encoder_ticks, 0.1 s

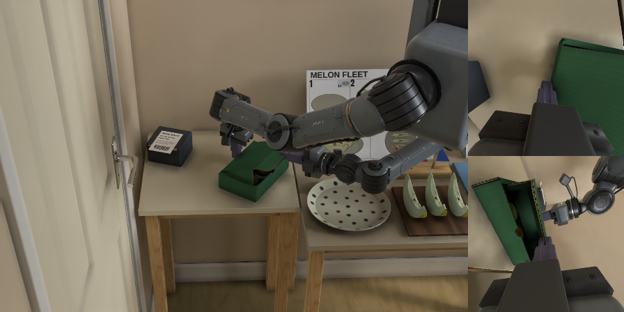R joints 0 4 -68 88 63 -6 -84, 441 36 122, 99 7 -13, 13 1 99, 2. L joints 50 1 -32 39 -65 -57 1, 615 58 62, 10 -13 -99, -99 -9 -9, 0. Torso joints 470. Base. Camera -411 1426 1289, 49 -65 -59, -80 -60 0
2049,2099,1274,3048,2764,1979,1097,2,2618,2057,1684,2490,1314,1396,2056,0,470,0,0,2048

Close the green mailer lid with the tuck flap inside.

2060,2092,1270,3009,2772,2044,1127,0,2618,2057,1684,2490,1314,1396,2056,0,470,0,0,2048
